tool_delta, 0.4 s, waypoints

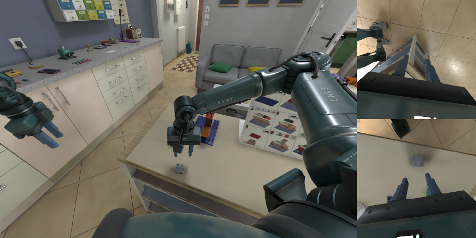R 18 425 299, 0 100 -2, -100 0 -2, 45. L -427 342 296, 11 99 3, -35 1 94, 40. Base. Head -23 40. Camera 507, 0 64 76, 100 0 0

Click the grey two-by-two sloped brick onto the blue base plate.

R529510518500498517500 L500500500 B500500500
